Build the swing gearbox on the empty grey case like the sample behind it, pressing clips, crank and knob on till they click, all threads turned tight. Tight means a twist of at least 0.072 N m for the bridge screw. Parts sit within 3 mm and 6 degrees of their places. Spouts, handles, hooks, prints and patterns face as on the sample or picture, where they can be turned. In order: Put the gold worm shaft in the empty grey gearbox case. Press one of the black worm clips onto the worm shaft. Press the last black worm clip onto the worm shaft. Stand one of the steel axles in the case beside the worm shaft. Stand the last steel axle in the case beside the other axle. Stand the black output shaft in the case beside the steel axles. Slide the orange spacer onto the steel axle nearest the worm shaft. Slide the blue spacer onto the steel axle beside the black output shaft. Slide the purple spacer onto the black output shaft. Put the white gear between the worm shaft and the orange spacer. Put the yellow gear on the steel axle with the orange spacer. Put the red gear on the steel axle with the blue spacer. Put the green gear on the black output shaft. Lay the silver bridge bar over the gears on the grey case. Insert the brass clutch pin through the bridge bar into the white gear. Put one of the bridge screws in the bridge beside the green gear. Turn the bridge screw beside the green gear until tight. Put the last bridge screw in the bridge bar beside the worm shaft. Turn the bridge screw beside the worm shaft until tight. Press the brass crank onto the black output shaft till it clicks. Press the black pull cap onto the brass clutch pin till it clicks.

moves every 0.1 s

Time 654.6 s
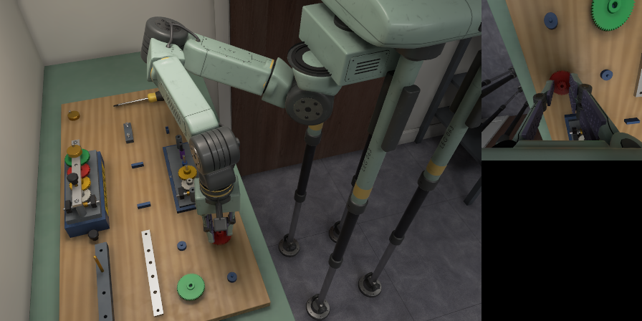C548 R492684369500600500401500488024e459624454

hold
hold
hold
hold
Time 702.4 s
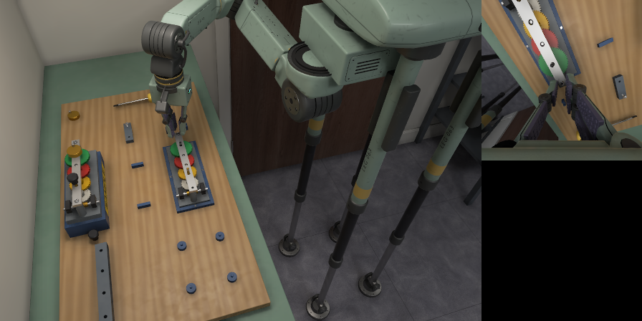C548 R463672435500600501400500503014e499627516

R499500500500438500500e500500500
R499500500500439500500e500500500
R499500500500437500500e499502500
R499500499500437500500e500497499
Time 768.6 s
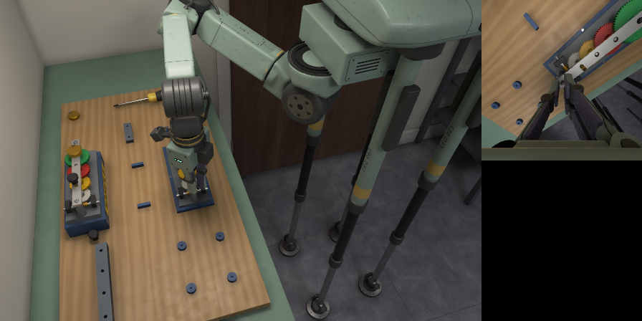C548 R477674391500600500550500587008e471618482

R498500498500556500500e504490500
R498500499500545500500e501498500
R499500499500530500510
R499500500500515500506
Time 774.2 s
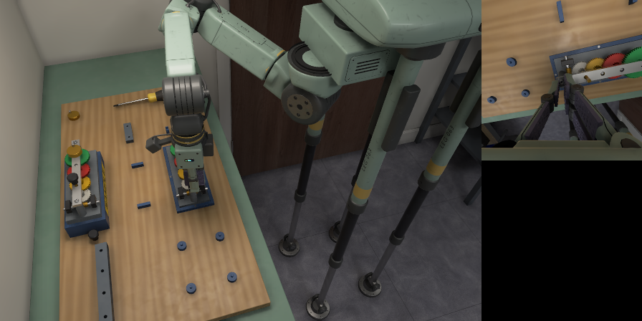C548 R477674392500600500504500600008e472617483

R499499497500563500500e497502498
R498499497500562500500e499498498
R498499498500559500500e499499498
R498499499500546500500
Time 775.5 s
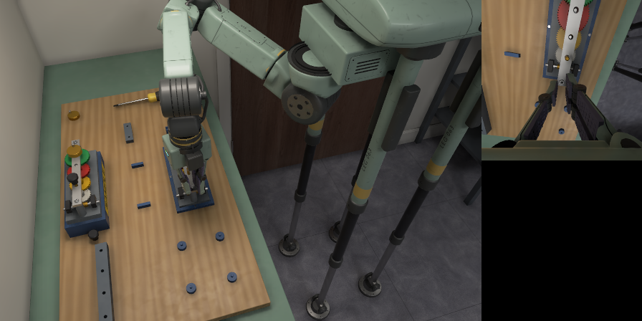C548 R476673391500600500590500544014e472615481

R501500501500487500500
R502500502500465500500
R502500502500449500500
R502500502500442500500e487530497
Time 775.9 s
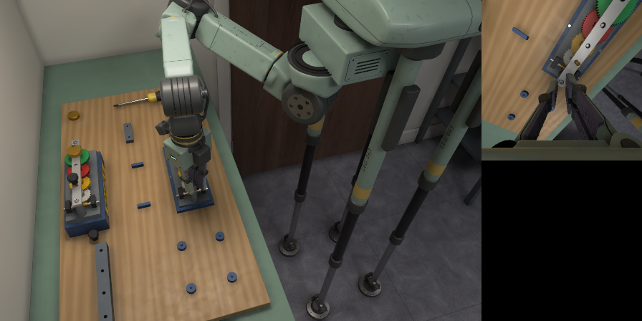C548 R477673391500600500555500583014e469621481

R501500502500441501500
R501500503500441501500e496513500
R500500503501442500500e500502503
R500500503501441500500e501500503
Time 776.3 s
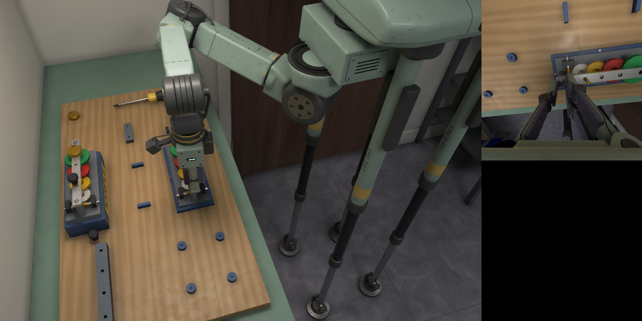C548 R477673393500600500474500597014e467628481

R499500503500442500500e502499503
R498500503500442500500e502500505
R498500502500442500500e502498503
R497500501500442500500e500503501
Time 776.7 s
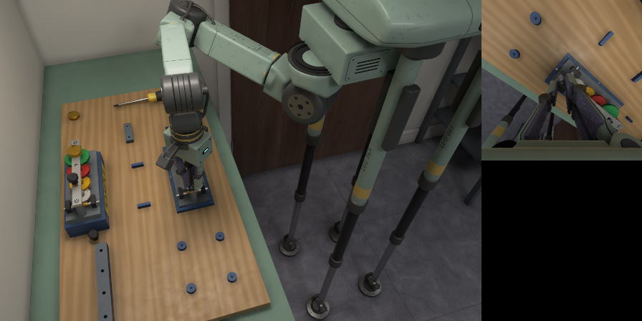C548 R476673394500600500411500545014e467628482

R497500501500441500500e501500502
R497500500500442500500e501499501
R497499500500441500500e501497500
R497500499500442500500e501497500
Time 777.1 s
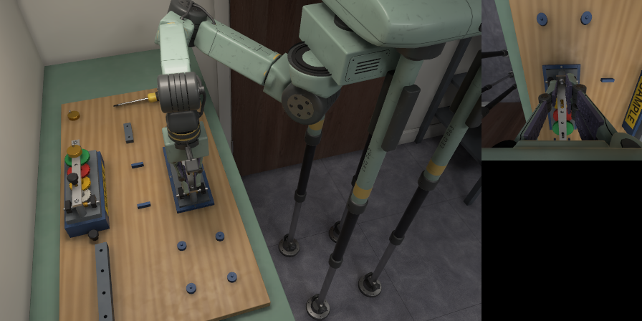C548 R475673394500600500407500464014e468628483

R497500499500441500500e498503498
R498500498500442501500e499500498
R498500497500443501500e498501497
R499500497500442500500e500496497
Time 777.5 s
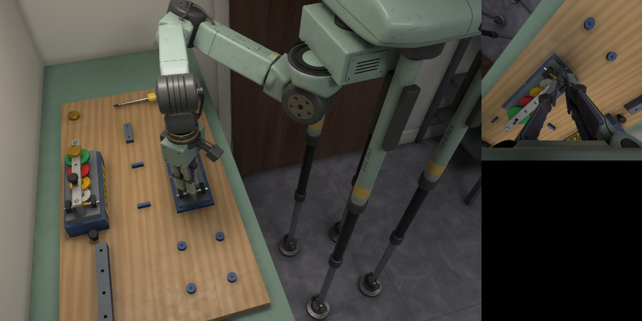C548 R474673393499600500465499406014e467628482

R499500497500441500500e497504496
R500500497500442500500e499499497
R501500497500442500500e497503496
R501500497500442501500e499498497
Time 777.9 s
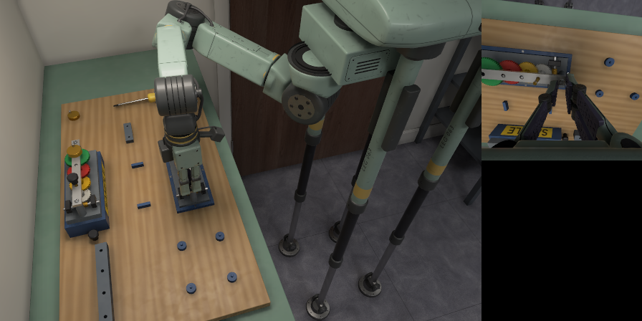C548 R474673392500600500547500411014e466628481

R502500497500442500500e497503496
R502501498501441500500e499498497
R502501498500449500500e499501498
R502500500500464501500
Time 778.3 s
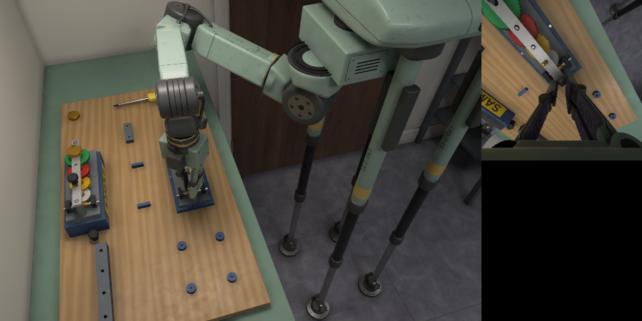C548 R475674391500600500595500469014e466628479

R501500500500479500493
R500500500500491500500
hold
hold
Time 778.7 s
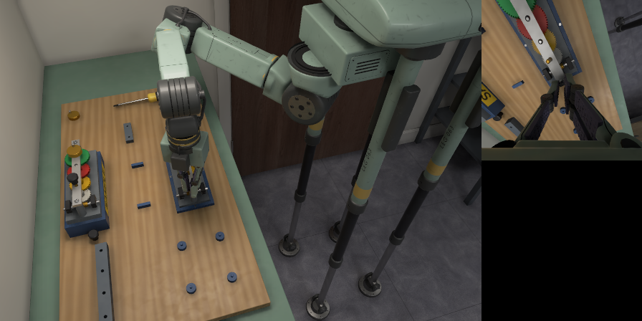C548 R475674391500600500598500482009e465630479

hold
hold
R499500500500514500497
R498500501500538500500
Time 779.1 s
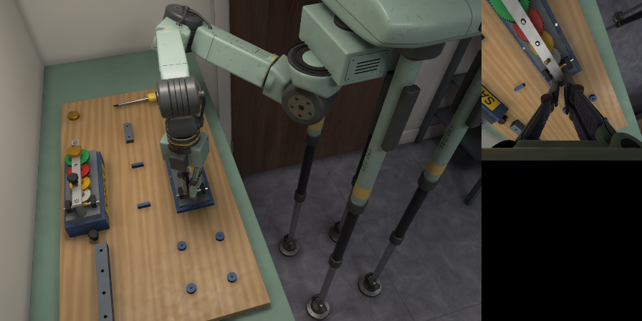C548 R475674391500600500597500475008e465630479

R497500502500555500500
R497500502500560500500e514470508
R498500503500562500500e514472506
R499500503500563500500e508487505
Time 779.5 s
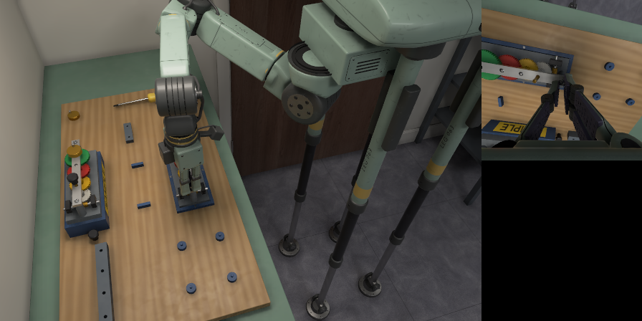C548 R474674392500600500535500406008e470619482

R499500504500561500500e503498504
R500500504500561500500e502499503
R501500504500562500500e501502503
R501500503500562500500e501501503
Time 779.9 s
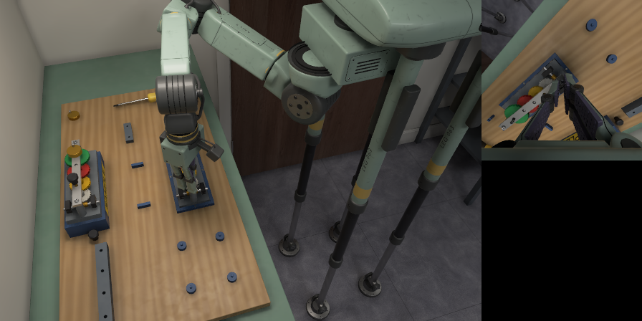C548 R474674393500600500450499413008e471619483

R502500503500562500500e502498502
R503500502500563500500e504493502
R503500502500561500500e504494502
R503500501500562500500e501499501
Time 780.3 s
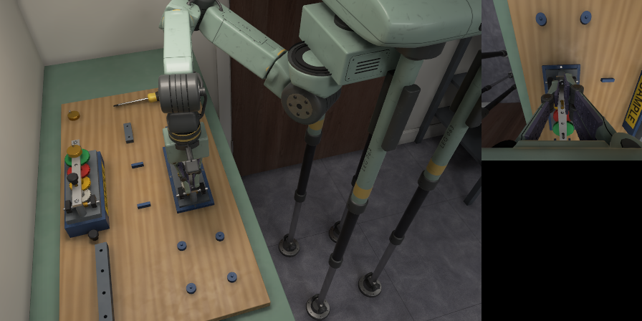C548 R475674394499600500401499486008e473617484

R503499500500562499500e501498500
R503499500500562499500e501497500
R503499499500562500500e499501499
R503499498500562500500e498501498
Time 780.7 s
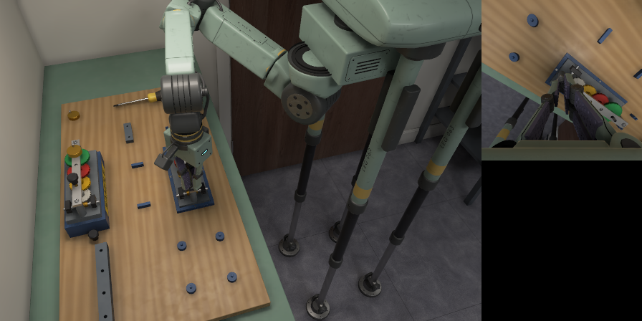C548 R477674393500600500420500560008e473617484

R502499498500562500500e499499497
R501499497500561500500e497501496
R500499497500561500500e494508496
R500499497500561500500e498500497
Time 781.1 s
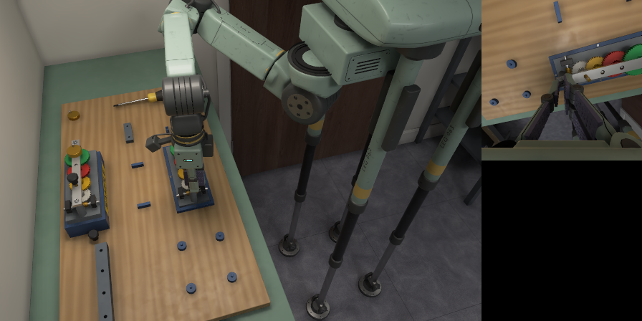C548 R477674392500600500508500600008e471618483

R500499497500554500500e498501497
R499499498500538500500e498501497
R499499499500522500500
R500499500500510500500
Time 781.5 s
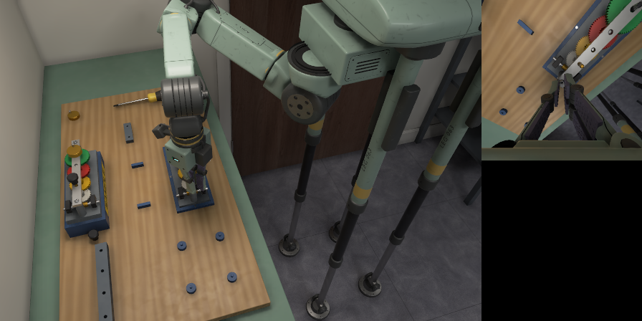C548 R477674391500600500554500584008e471617481

hold
hold
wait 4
R500498501
hold
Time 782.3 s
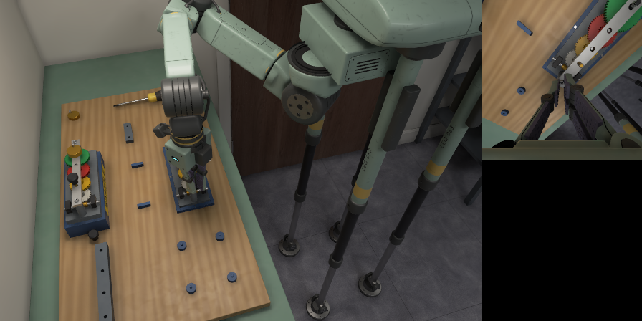C548 R477674391500600500555500584008e471617482

hold
hold
R500499500500500500506
hold
hold
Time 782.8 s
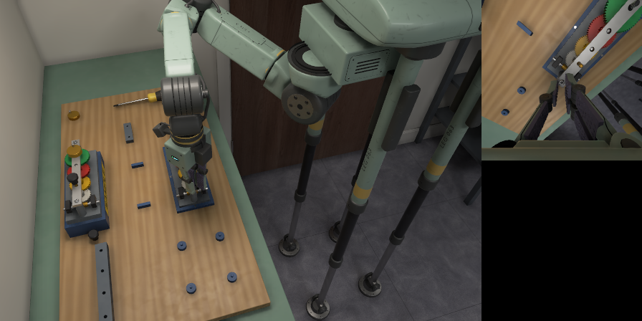C548 R477673392500600500555501584014e471617482

hold
R501500501500487500500
R501499502500463500500
R501500503500445500500
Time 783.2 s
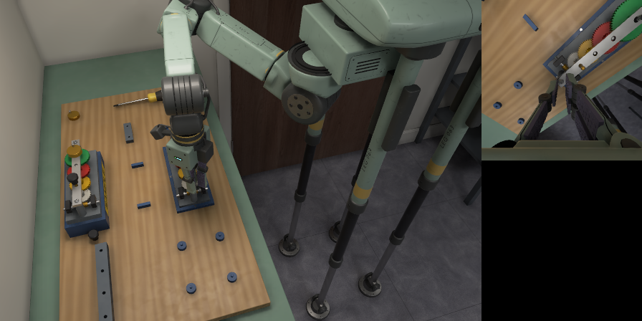C548 R477673392500600500534501594014e470620482

R500500503500439500500e487533496
R500500503500437501500e494518499
R499500503500437501500e497511499
R498500503501437501500e501500502
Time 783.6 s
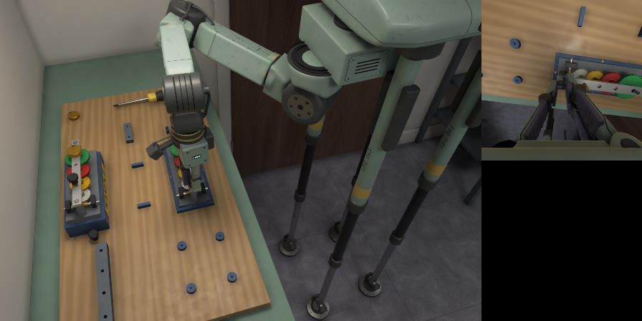C548 R477673393499600499449500586014e467629482

R497500502501437500500e500501501
R497500502500439500500e501501502
R497500501500438500500e501500502
R497500501500438500500e501499501
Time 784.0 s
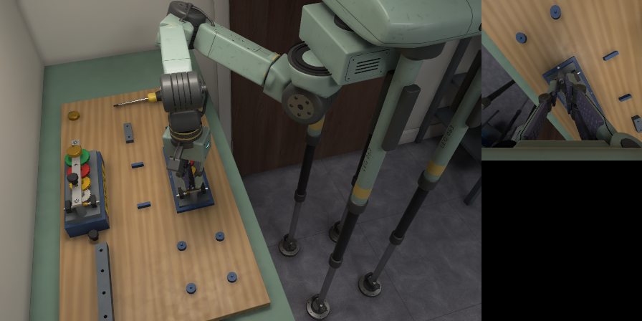C548 R476673394500600499401500514014e467629483

R496500500500437500500e501498499
R497500499500438500500e503492500
R497500498500439500500e500498498
R498500497500439500500e499499497
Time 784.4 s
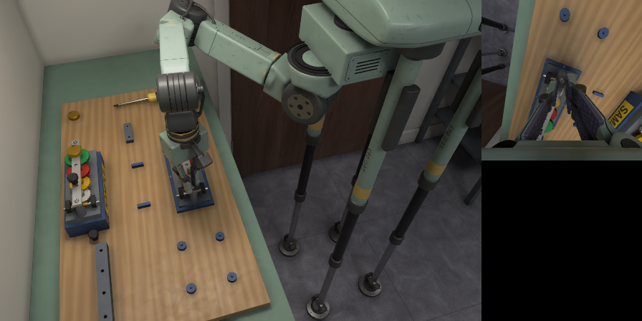C548 R475673394500600500428500431014e468628483

R498500497500438500500e498500497
R499500497500439501500e498500496
R500500497500438501500e499498497
R501501497500437500500e498502496
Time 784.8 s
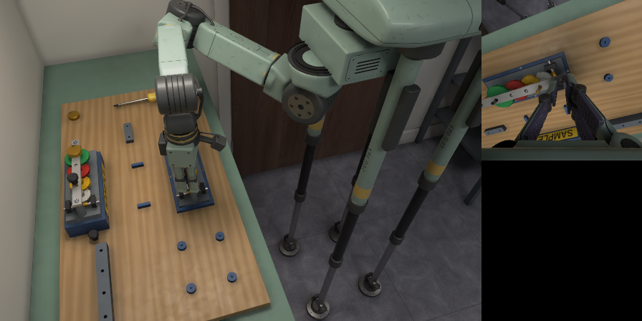C548 R474673392499600500509500400014e467628481

R501500497500438500500e498501495
R502500497500438500500e497504496
R502500497500437500500e498500497
R503501498500446500500e499500498
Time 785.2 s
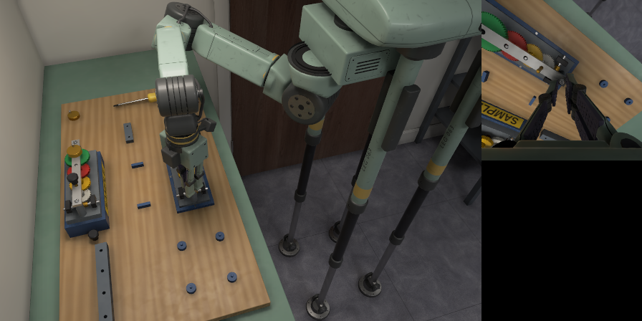C548 R475673391500600500584500446014e466629480

R502501499500462501500
R501500500500477500493
R500500500500490500500
hold
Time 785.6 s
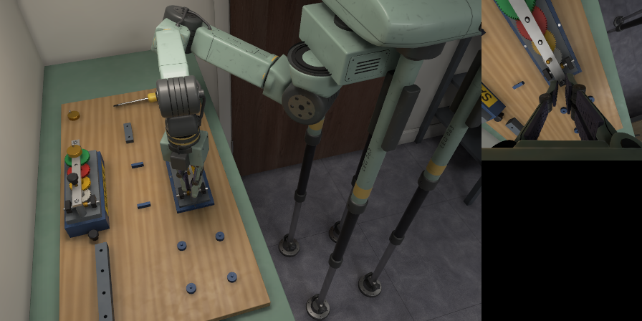C548 R475673391500600500598500481010e465631479

hold
hold
hold
R500500500500500500497
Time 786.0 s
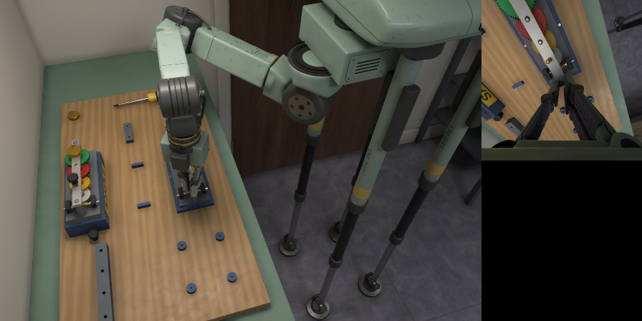C548 R475673391500600500598500481008e465631479

hold
R499500500500514500500
R498500501500538500500
R497500502500555500500e512473507
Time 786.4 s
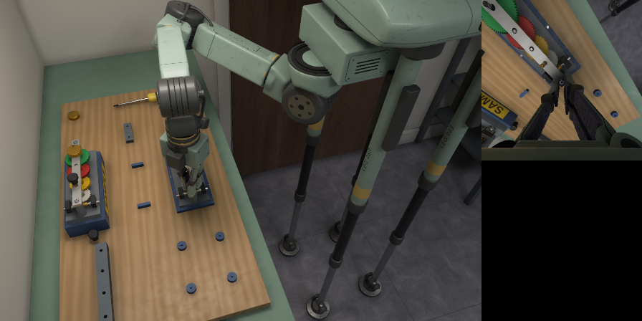C548 R475673391500600500586500449008e466628480

R497500502500561500500
R498500503500562500500
R498500503500563500500e508487504
R499500504500562500500e503498503
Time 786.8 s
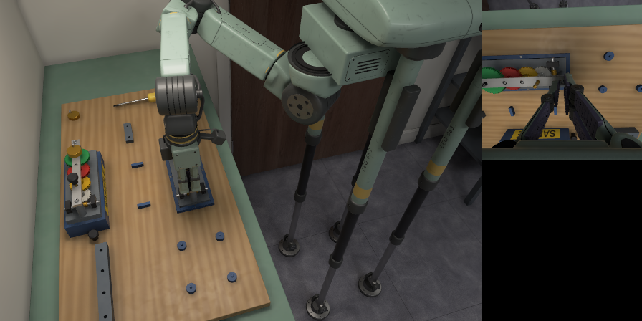C548 R474673392500600500515500401008e471618482

R500500504500562500500e502500503
R500500504500563500500e501502503
R501500504500562500500e501501503
R502500503500563500500e502498503
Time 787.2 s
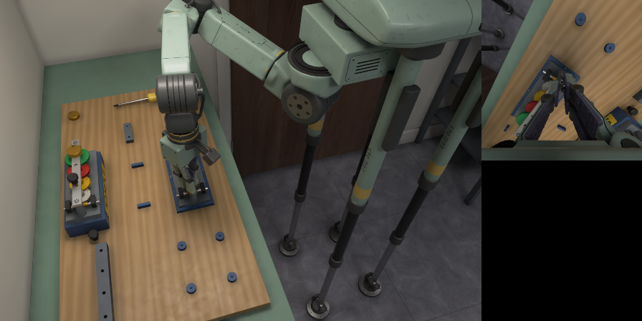C548 R475673393500600499431499427008e472619484

R502500503500562500500e502498502
R503500502500561500500e504494502
R503500502500561500500e502497501
R503500501500561499500e503495500
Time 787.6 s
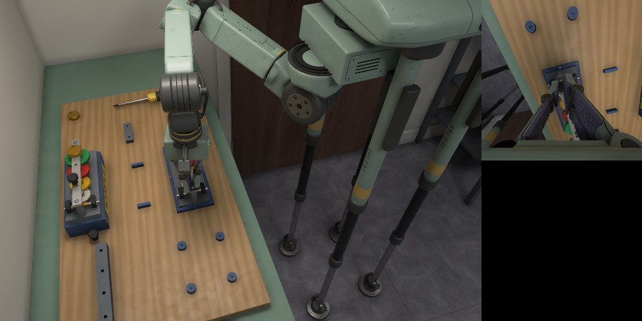C548 R476674394499600499400499508008e473617485

R503500500500562499500e502496499
R503500499500562500500e499500498
R503499499501561500500e497501497
R502499498500561499500e497502496
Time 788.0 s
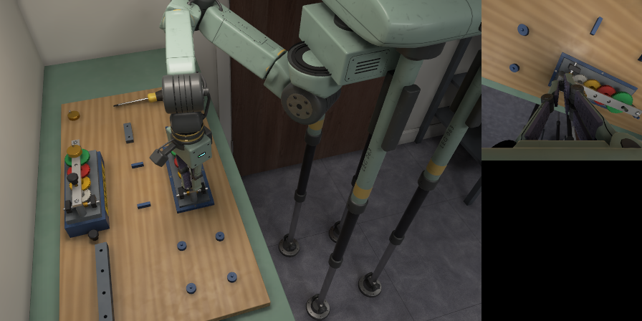C548 R477674393499600500444500583008e473617484

R502500498500563499500e497503496
R501500497500563500500e495505496
R500500497500562500500e496503496
R500499498500554500500e496504496
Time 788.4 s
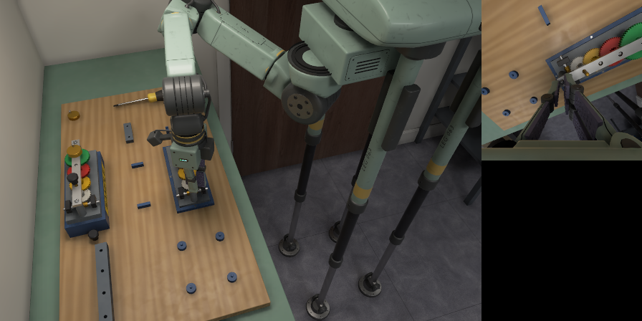C548 R477674392499600500529501596008e471618482

R499499498500539500500
R499499499500523500506
R500499500500510500500
hold
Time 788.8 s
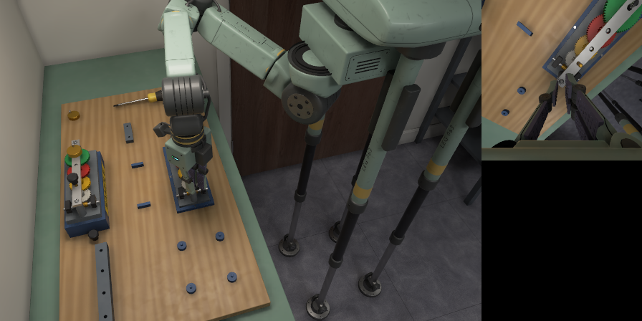C548 R477673392499600500555501583014e471616482

hold
R500500501500486500500
R501500502500462500500
R501500502500444500500e487531498
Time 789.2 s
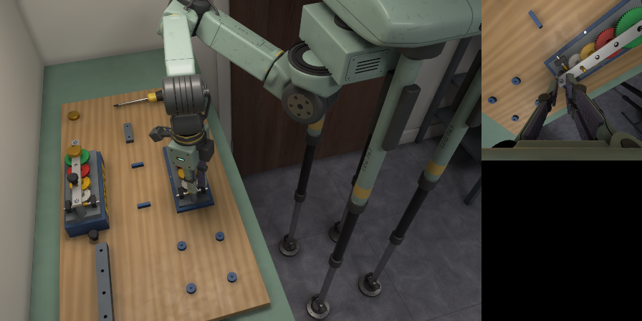C548 R477673392499600500523501597014e470620482

R500500503500439500500
R500500503500440500500e493521499
R499500504501438500500e497511500
R498500503501438501500e501500502
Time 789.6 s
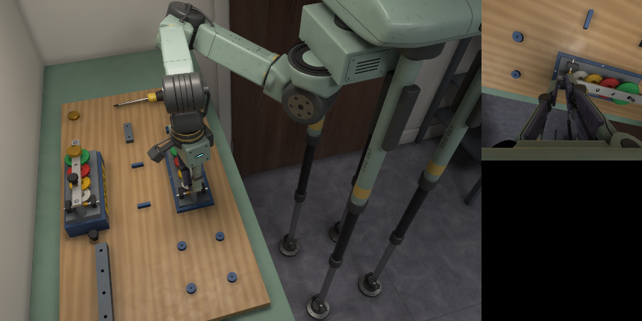C548 R477673393500600500438500579014e467629482

R497500503500439500500e501502502
R497500502500439500500e501501503
R497500501500437500500e502497502
R497500500500438500500e502495501
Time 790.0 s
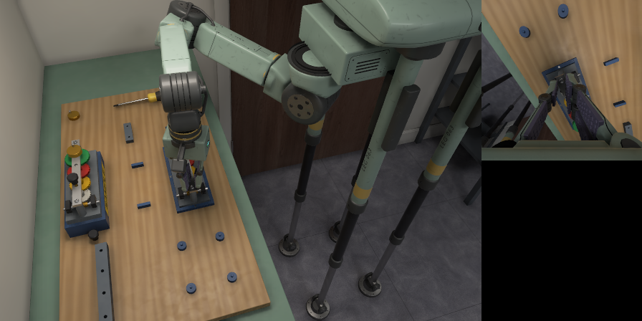C548 R476673394500600500400500502014e467629483

R496500500500439500500e501498500
R496500499500438500500e502494500
R497500498500438501500e500498498
R498500497500439501500e499499498
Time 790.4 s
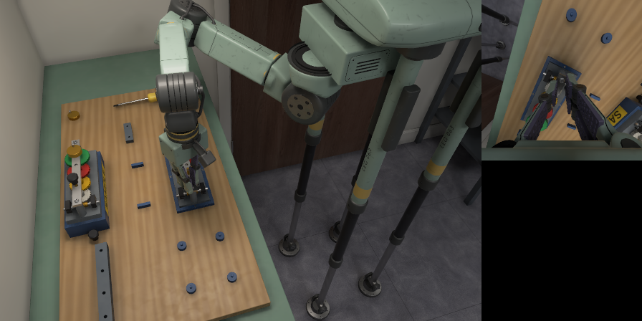C548 R474673394499600500437499423014e468628483

R498500496500438500500e498500497
R499500496500439500500e498499496
R500500496500437500500e497502496
R500500497500439500500e498501496
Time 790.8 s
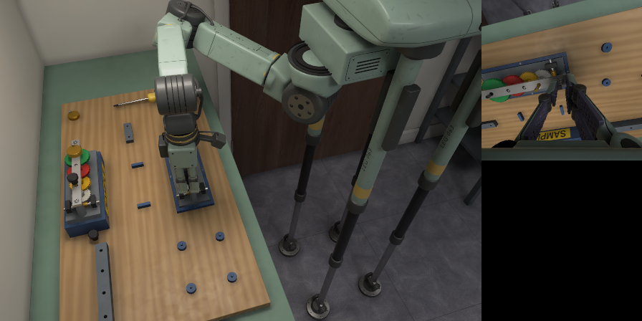C548 R474673392500600500509500400014e467628481

R501500497500437500500e499499497
R502500497500438501500e498502496
R503501497500438501500
R503501498500446500500
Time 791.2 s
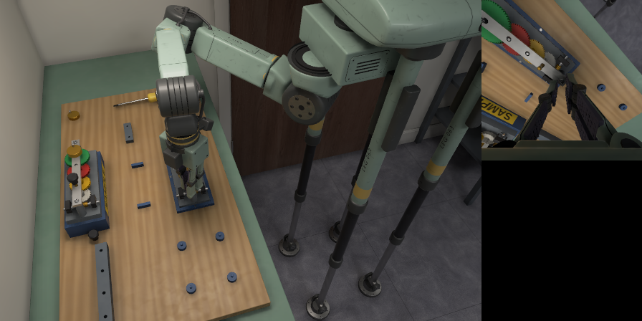C548 R475673391499600499584500445014e465630479

R502501499501461500500
R501500500501477500500
R501500500500490500500
hold
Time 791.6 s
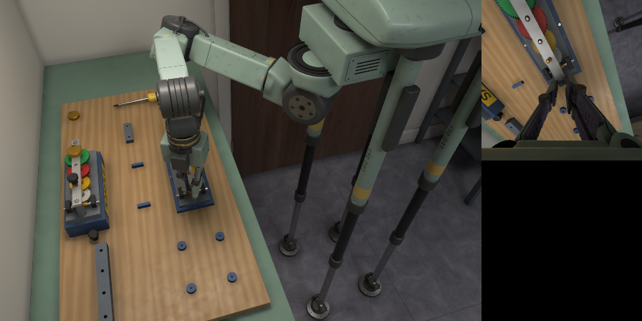C548 R475673391500600500598500482014e463636477

hold
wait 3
R499501500
hold
hold
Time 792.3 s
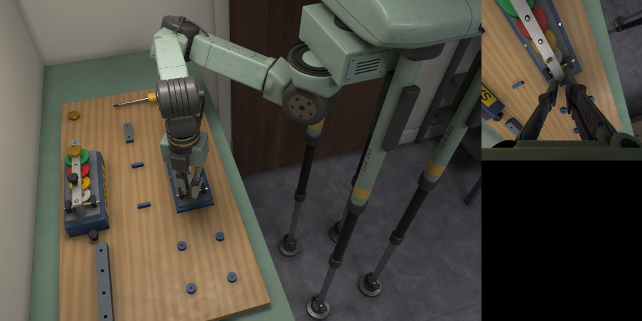C548 R475674391500600500598500481014e463636477

hold
R500500500500500500486
hold
hold
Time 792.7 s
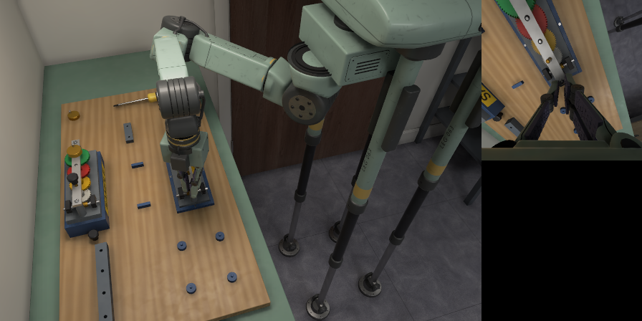C548 R475674391500600500598500481009e463636477

hold
hold
hold
hold
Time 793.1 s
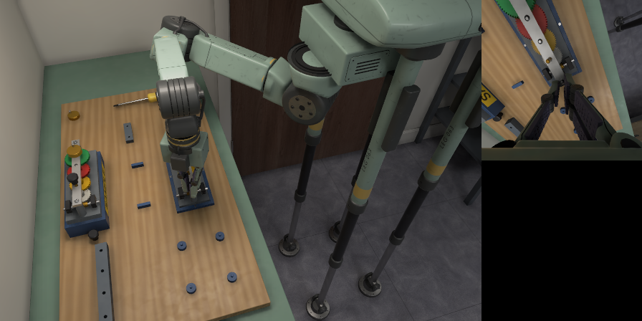C548 R475674391500600500598500481007e463636477

hold
R499500500500513500500e503491502
R498500501500535500500
R497500501500551500500
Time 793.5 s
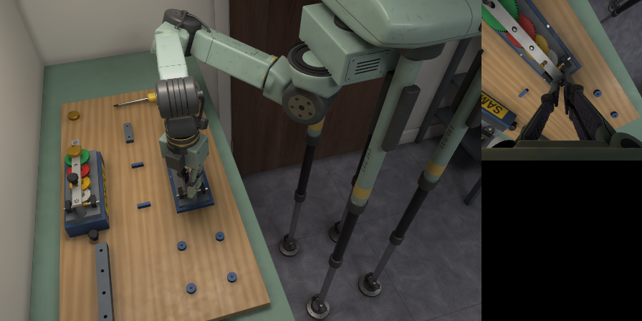C548 R475674391500600500587500450007e464632479

R497500502500557500500
R497500503500557500500
R498500503500558500500e513473507
R499500503500558500500
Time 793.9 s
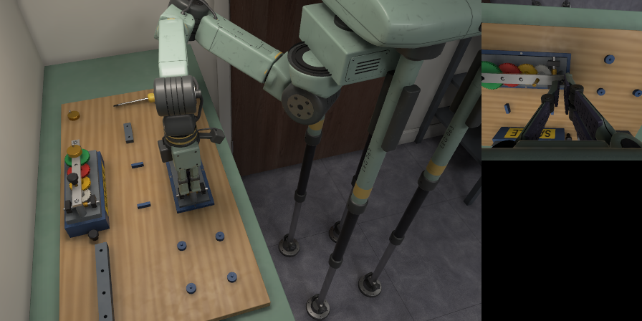C548 R474674392500600499522499402007e469623482

R499500504500559500500e509485505
R500500504501558500500e505493503
R501500504501559500500e502498502
R502500503500559500500e501500502
